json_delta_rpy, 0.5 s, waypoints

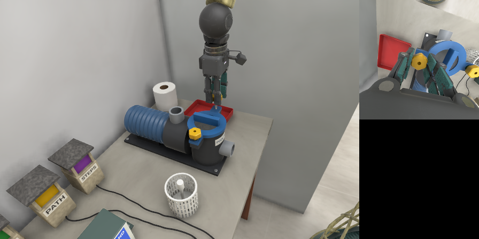R 498 -511 213, -1 0 -100, 73 68 -1, 33. Base. Camera 737 42 596, -15 -77 -62, -96 27 -11

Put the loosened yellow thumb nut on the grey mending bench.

{"arm": {"position": {"x": 0.8, "y": 0.2, "z": 3.5}, "rotation": {"roll": -0.6, "pitch": 0.0, "yaw": -47.4}, "grip": 0.00}, "base": {"forward": 0.1, "left": 0.0, "turn_left": 0.0}}
